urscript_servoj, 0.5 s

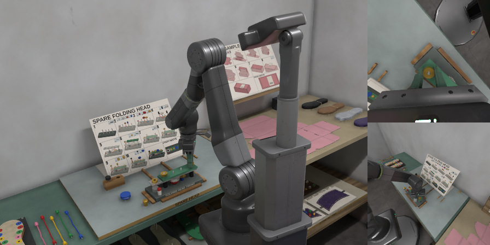R joints -16 27 109 0 43 135, 429 40 906, 0 0 -100, -87 48 0, 27. Torso joints 440. Base. Camera -876 551 1699, 86 -33 -39, -38 -92 -7
servoj([-0.2852, 0.4756, 1.9086, -0.0014, 0.7518, 2.3627])
rq_move(193)
set_torso([0.440])
set_base([0.000, 0.000, 0.0000])

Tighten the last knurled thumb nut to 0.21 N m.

servoj([-0.2847, 0.4752, 1.9076, -0.0032, 0.7545, 2.5872])
rq_move(255)
